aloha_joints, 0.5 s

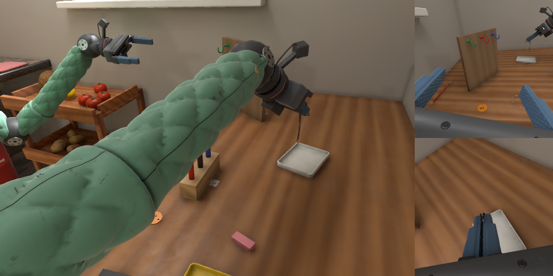R joints 70 60 -67 90 52 -51 -143, 988 -493 145, 78 0 -63, 0 -100 0, 2. L joints 29 20 -16 114 59 -50 144, 838 84 207, 66 -74 -7, -72 -61 -33, 110. Torso joints 565. Camera 492 -884 417, 45 74 -49, 84 -54 -4
[0.512, 0.352, -0.276, 1.989, 1.022, -0.866, 2.511, 1.00, 1.218, 1.040, -1.166, 1.570, 0.902, -0.888, -2.502, 0.01, 0.565]

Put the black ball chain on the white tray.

[0.512, 0.352, -0.276, 1.988, 1.022, -0.865, 2.511, 1.00, 1.144, 1.033, -1.180, 1.527, 0.850, -0.802, -2.479, 0.00, 0.565]
